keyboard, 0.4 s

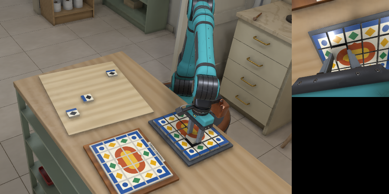R 268 909 995, 0 100 0, -53 0 84, 44. Camera 1824, 5 60 80, 100 -9 0

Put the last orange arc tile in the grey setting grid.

> f13 x9
